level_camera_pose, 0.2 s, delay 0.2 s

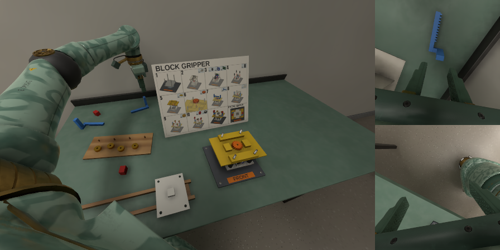R 438 248 -8, 0 100 1, -52 1 -85, 110. L -232 328 589, 0 100 -1, -47 1 88, 38. Base. Head 29 46. Camera 446, 0 72 70, 100 0 0
R610562248500600501448501415110 L442582397500600499453501588038 B500500500 E500500

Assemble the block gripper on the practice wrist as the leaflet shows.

L440586397500600500452500588038
